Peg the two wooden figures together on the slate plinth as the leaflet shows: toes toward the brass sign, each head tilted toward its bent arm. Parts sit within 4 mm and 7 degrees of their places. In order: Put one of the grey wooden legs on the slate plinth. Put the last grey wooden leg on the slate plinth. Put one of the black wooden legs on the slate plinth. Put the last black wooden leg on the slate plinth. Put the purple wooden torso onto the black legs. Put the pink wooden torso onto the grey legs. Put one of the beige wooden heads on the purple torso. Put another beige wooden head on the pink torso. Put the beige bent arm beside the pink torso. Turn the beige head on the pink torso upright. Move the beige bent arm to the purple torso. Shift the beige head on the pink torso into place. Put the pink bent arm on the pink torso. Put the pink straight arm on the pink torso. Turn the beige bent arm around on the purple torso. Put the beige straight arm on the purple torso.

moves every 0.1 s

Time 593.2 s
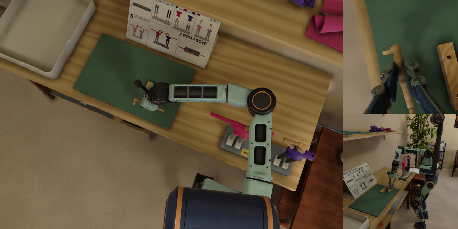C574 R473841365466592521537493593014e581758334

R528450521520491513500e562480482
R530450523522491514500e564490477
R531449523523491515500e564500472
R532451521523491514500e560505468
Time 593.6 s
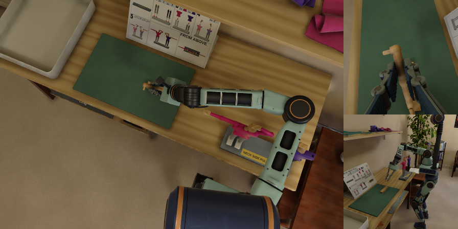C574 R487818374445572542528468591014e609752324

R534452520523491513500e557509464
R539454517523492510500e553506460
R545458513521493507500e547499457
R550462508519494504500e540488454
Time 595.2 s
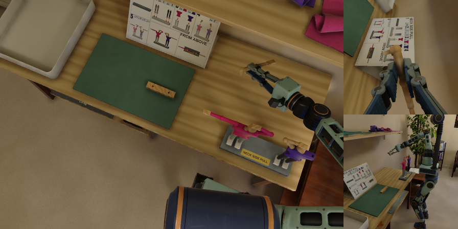C574 R580771368443537573492409541014e636709240

R560491482508505488500
R560492479508506489500
R558493477508507490500
R558494474508508490500
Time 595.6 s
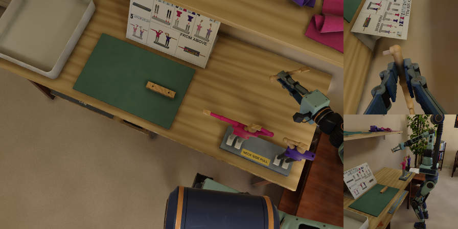C574 R605768359456537582479407531014e632708221

R556496470508508491500
R552499465508509493500
R549502461509510495500
R542506455509511498500
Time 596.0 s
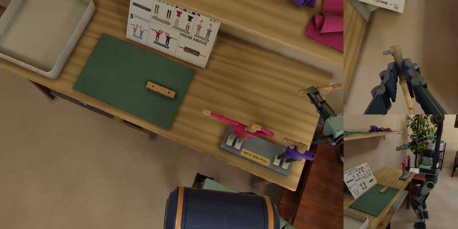C574 R628767343471530591473406522014e628717200

R534511450509512501500
R524515446509513504500e470542444
R514518444509513507500
R508521443509513509500
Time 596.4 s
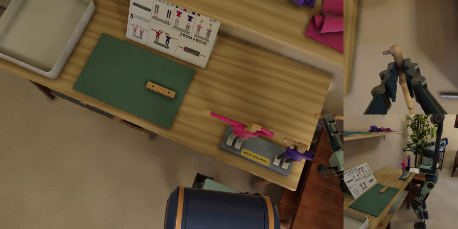C574 R639773320489516598481403513014e614736175

R505522442509512510500
R504522445508511510500
R503523451507510509500
R503523465504507506500
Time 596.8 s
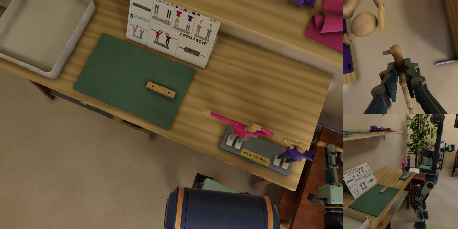C574 R641783296506501600496400502014e589751159

R502521480502503504500
R502513492500501502500
hold
R500501501
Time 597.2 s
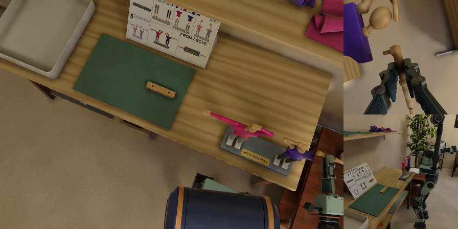C574 R641788290509500600499400500014e585754157

hold
hold
hold
R498505497498501501500
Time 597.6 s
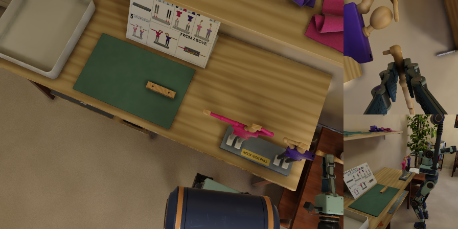C574 R641789290509500600500400500014e585754157

R497510495497502501500
R497511496
R499509499
R501507500499500500500
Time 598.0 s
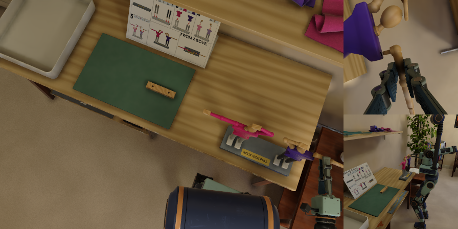C574 R640793289511502599500400502014e583754157

R500505500
R500505500
R500505501
R500503500
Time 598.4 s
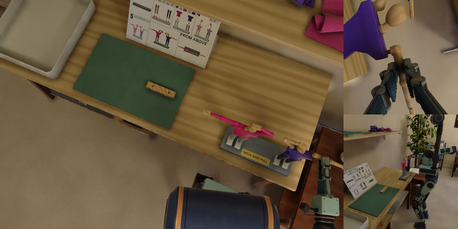C574 R640795289511503599500400503014e584755157

R500501500
hold
hold
R500505500
R500509500
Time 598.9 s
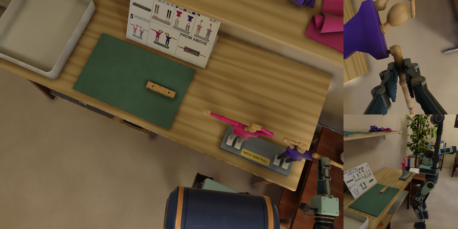C574 R640796289511503599500400503014e585756157

R500506500
R500501500500500500516
hold
hold
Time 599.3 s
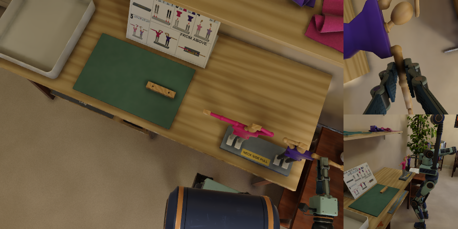C574 R640798289511503599500400503020e585757157

hold
R500499498
R499499487
R497499474500500500503
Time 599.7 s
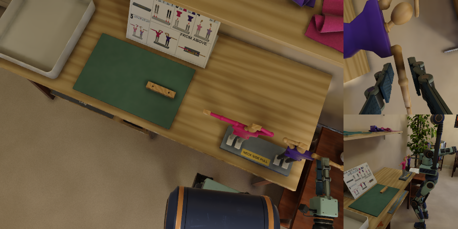C574 R640797287511503599500400503031e583756157

R496499466
R496499463500500500536
R497499468
R498499475
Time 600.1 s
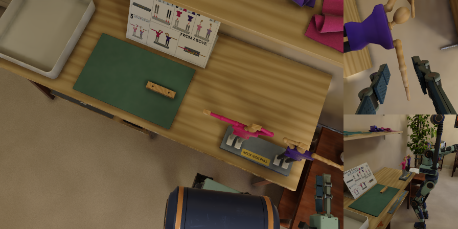C574 R638797272512503599500400503051e573747157

R499500487
R500500496
R500500500
hold
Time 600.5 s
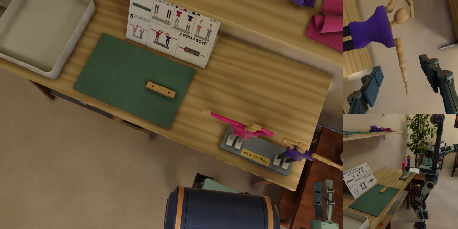C574 R638797268511503599501400503070e571746157

hold
hold
hold
hold
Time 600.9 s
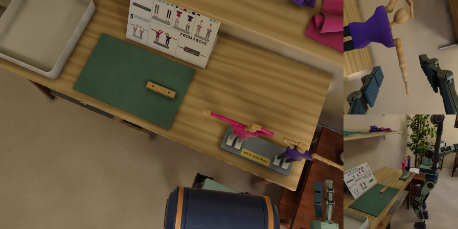C574 R638797268511503599501400503070e571746157

hold
hold
hold
hold
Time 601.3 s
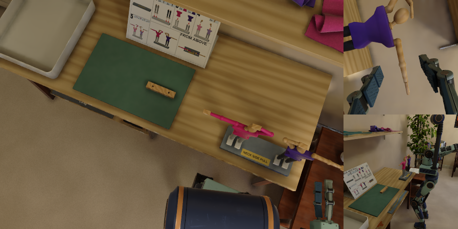C574 R638797268511503599501400503070e571746157

done
